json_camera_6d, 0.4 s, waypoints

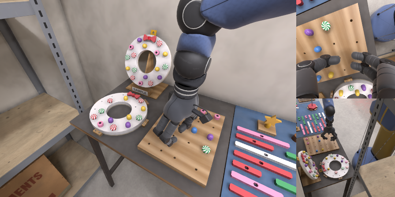R 94 122 476, -1 77 63, -81 37 -46, 27, tips 0 -26 158, 15 24 160, -15 24 160. Base. Camera 1263, -1 -78 -62
{"arm": {"position": [0.094, 0.122, 0.476], "rotation": [0.591, 0.514, -0.622, -0.807, 0.368, -0.462], "gripper": 0.027, "thumb": [0.000, -0.026, 0.158], "index": [0.015, 0.024, 0.160], "middle": [-0.015, 0.024, 0.160]}, "base": [0.000, 0.000, 0.000]}

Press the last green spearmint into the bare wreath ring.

{"arm": {"position": [0.199, 0.146, 0.455], "rotation": [0.493, 0.548, -0.676, -0.870, 0.316, -0.378], "gripper": 0.027, "thumb": [0.000, -0.025, 0.158], "index": [0.015, 0.024, 0.160], "middle": [-0.015, 0.024, 0.159]}, "base": [0.000, 0.000, 0.000]}
